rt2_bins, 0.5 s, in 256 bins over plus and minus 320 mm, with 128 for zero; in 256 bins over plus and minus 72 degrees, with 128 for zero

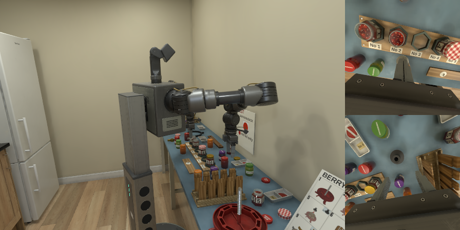R 383 -264 184, 0 0 -100, -43 -90 0, 68. L 447 254 128, 0 -1 -100, -35 -94 1, 0. Base. Camera -448 -1095 692, 46 86 -22, 87 -49 -5

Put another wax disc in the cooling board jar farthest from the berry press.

0 127 73 123 128 128 128 96 157 158 126 128 128 128 255 128 128 128
